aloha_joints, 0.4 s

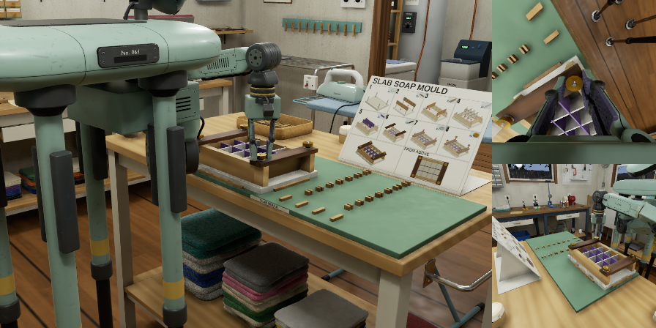R joints -61 105 54 137 53 101 44, 479 -58 962, 0 0 -100, -78 62 0, 27. Torso joints 584. Base. Camera -531 -917 1354, 71 64 -31, 67 -74 1
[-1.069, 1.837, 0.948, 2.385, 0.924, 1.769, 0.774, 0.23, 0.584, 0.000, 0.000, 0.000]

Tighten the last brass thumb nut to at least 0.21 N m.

[-1.059, 1.821, 0.939, 2.389, 0.928, 1.784, 1.670, 0.00, 0.584, 0.000, 0.000, 0.000]
